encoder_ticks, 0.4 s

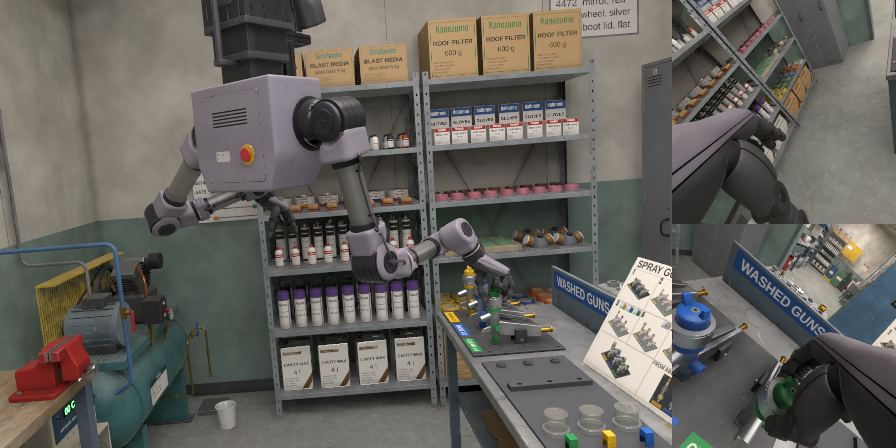R joints 5 5 89 -21 -68 48, 494 -373 142, 0 1 -100, 72 -70 0, 37, tips 14 19 124, 23 72 126, 5 72 125, -12 42 57, -28 39 51. L joints -15 48 137 28 -76 34, 401 362 323, 0 0 -100, -100 0 0, 96, tips 15 12 123, 26 -105 124, 5 -106 125, -16 -106 122, -40 -102 103. Torso joints 694. Base. Camera -932 -1012 583, 76 64 -13, 64 -77 -8
2107,2106,3060,1804,1274,2600,37,14,19,124,23,72,126,5,72,125,-12,42,57,-28,39,51,1873,2589,3609,2361,1179,2433,96,15,12,123,26,-105,124,5,-106,125,-16,-106,122,-40,-102,103,694,0,0,2048

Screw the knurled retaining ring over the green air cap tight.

2179,2056,2953,1649,1141,2894,23,18,51,114,21,54,121,5,55,119,-12,43,56,-27,39,51,1874,2587,3609,2362,1178,2432,96,15,12,123,26,-105,124,5,-106,125,-16,-106,122,-40,-102,103,694,0,0,2048
